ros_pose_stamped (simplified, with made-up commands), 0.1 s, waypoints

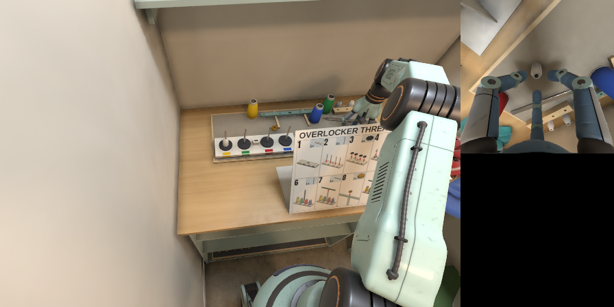R 560 -375 76, 0 1 -100, 95 31 0, 38, tips 0 -27 147, 23 13 146, -24 13 147. Base. Camera 41 201 707, 58 -7 -81, -12 -99 0
pose: {position: {x: 0.5596, y: -0.3750, z: 0.0760}, orientation: {x: -0.587, y: -0.809, z: -0.004, w: 0.003}}
gripper: {position: 0.0380}
thumb: {thumb_x: 0.0000, thumb_y: -0.0269, thumb_z: 0.1468}
index: {index_x: 0.0233, index_y: 0.0134, index_z: 0.1464}
middle: {middle_x: -0.0237, middle_y: 0.0132, middle_z: 0.1466}
base: {forward: 0.0000, left: 0.0000, turn_left: 0.000}

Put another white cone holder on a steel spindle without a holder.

pose: {position: {x: 0.5562, y: -0.3755, z: 0.0503}, orientation: {x: -0.587, y: -0.809, z: -0.004, w: 0.003}}
gripper: {position: 0.0382}
thumb: {thumb_x: 0.0000, thumb_y: -0.0268, thumb_z: 0.1468}
index: {index_x: 0.0240, index_y: 0.0139, index_z: 0.1466}
middle: {middle_x: -0.0237, middle_y: 0.0133, middle_z: 0.1465}
base: {forward: 0.0000, left: 0.0004, turn_left: 0.000}
